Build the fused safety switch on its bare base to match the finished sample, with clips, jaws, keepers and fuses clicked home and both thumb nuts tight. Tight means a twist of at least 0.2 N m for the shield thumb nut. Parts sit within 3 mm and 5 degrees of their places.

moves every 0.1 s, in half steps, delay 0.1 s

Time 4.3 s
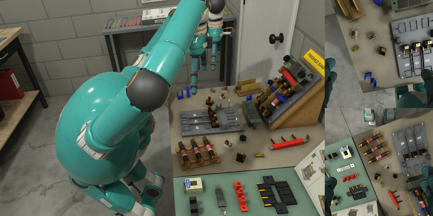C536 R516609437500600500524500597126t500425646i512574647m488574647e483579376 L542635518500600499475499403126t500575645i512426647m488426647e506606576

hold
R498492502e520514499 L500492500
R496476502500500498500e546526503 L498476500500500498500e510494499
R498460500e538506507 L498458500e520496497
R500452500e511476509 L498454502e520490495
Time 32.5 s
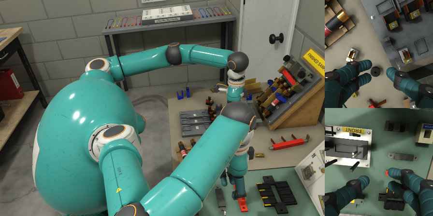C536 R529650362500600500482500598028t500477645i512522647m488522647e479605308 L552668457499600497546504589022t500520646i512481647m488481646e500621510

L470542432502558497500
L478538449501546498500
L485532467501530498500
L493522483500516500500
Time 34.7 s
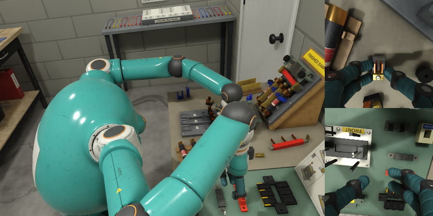C536 R529650362500600500482500598028t500477645i512522647m488522647e479605308 L545687440500600499584501555014t500515646i512485647m488484646e502631501

Lt500498499i500502499m500501500
Lt500494497i500504498m500502498
Lt500490497i500506499m500504498
Lt500490497m500506498
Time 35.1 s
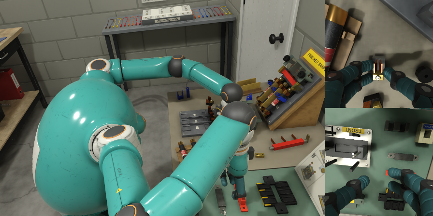C536 R529650362500600500482500598028t500477645i512522647m488522647e479605308 L545687440500600499584501555012t500514645i512486646m488485647e502631501

Lt500492497i500506498
Lm500507497
Lm500508497
hold
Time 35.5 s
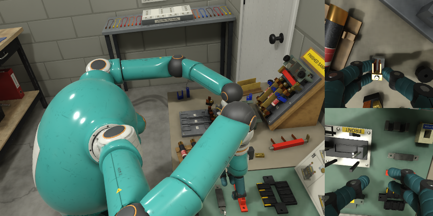C536 R529650362500600500482500598028t500477645i512522647m488522647e479605308 L545687440500600499584501555010t500513645i512487646m488485647e502631501

L500498500
L499482504500498500500
L498462513500494500500
L496444536500480500500
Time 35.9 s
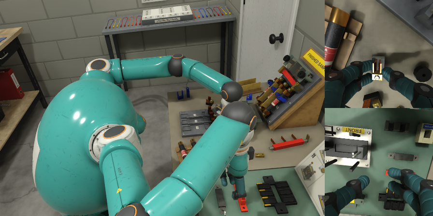C536 R530650362500600500482500598028t500477645i512522647m488522647e479605308 L545685440500600500583501556010t500513645i512487646m488485647e502630501

L493436564499462502500
L502446593496444505500
L512462610494432505500e478484588
L528484614495428504500e476492581
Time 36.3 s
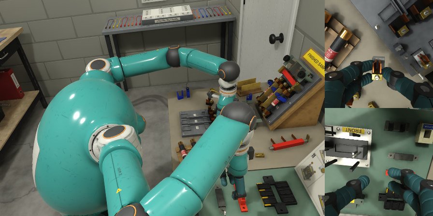C536 R529650362500600500482500598028t500477645i512522647m488522647e479605308 L544673456498600497561503579010t500513645i512487646m488485647e500625513

L542498609495428504500e477500562
L550516591495436504500
L554524572496446502500
L540534547499464502500
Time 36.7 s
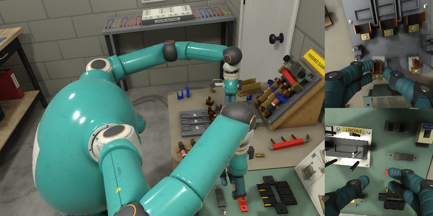C536 R529650362500600500482500598028t500477645i512522647m488522647e479605308 L553673477499600492515508599010t500513645i512487646m488485647e495625527

L524530525500482500500
L509520509501494498500
L503506502501498498500
L500500500
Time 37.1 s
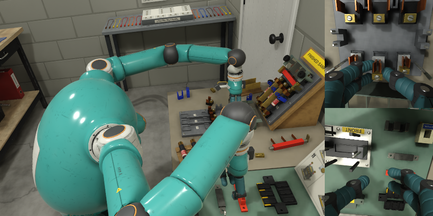C536 R529650362500600500482500598028t500477645i512522647m488522647e479605308 L558678482500600491502509600010t500513645i512487646m488485647e495628527

hold
L498502499
L498512499
L498522499
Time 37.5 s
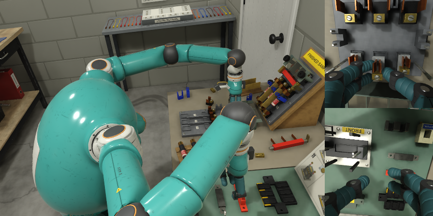C536 R529650362500600500482500598028t500477645i512522647m488522647e479605308 L558679482500600491502509600010t500513645i512487646m488485647e495628527

L500522497
L501514498
L500510500i500504499m500508497
L500508500
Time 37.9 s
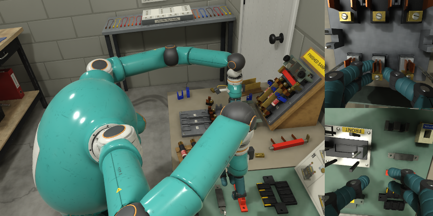C536 R529650362500600500482500598028t500477645i512522647m488522647e479605308 L558683482500600492502508600010t500513645i512487646m488485647e495631527

hold
hold
L500510500t500491497i500505499m500510496
L498516499t500487494i500509497m500513494
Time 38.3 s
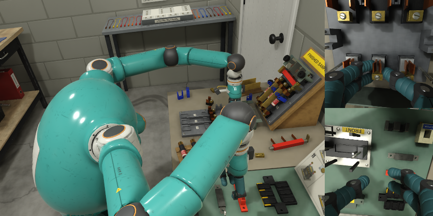C536 R529650362500600500482500598028t500477645i512522647m488522647e479605308 L558683482500600491502509600010t500513645i512487646m488485646e495631527

L498522499t500486494m500514494
L498528499
L497534500t500485493i500511496m500511496
L497536500
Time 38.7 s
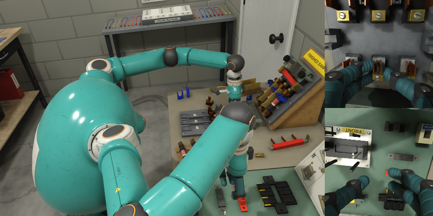C536 R529650362500600500482500598028t500477645i512522647m488522647e479605308 L558684482501600491502509600010t500513645i512488645m488486646e495632527

L497540500
L497540500
L497540500
hold
L498530499
L498518499
L500508500
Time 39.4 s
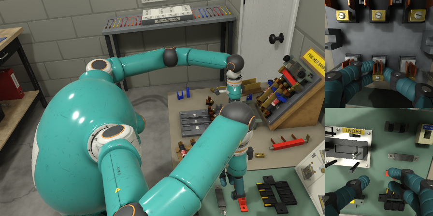C536 R529650362500600500482500598028t500477645i512522647m488522647e479605308 L558684482501600491502509600010t500513644i512487644m488486646e495632527

L500500500
L500498500
hold
L500498500
hold
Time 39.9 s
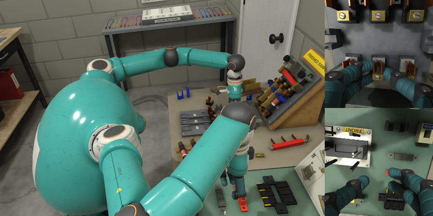C536 R529650362500600500482500598028t500477645i512522647m488522647e479605308 L558684482500600491502509600010t500513645i512487646m488486646e495632527

hold
Lt500492497i500506498m500505498
Lt500501500i500501500m500501500
Lt500501500i500498500m500499500
Lt500502500i500497500m500498500
Li500498500
hold
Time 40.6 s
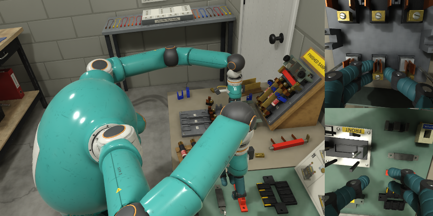C536 R529650362500600500482500598028t500477645i512522647m488522647e479605308 L558683482500600491502509600014t500516645i512486646m488484646e495631527

L500492500m500501500e498488503
L500476500
L498454503500496500500t500502500i500499500m500500499
L493434513503488500500i500499500m500499500
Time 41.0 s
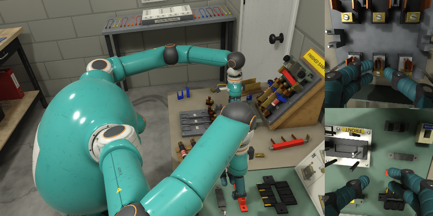C536 R529650362500600500482500598028t500477645i512522647m488522647e479605308 L558680482500600491502508600015t500516645i512485646m488484646e495629527

L483434530504474501500i500498500
L472452549509456501500t500501500
L464476563512442504500t500501500
L462494569514436505500e470484548
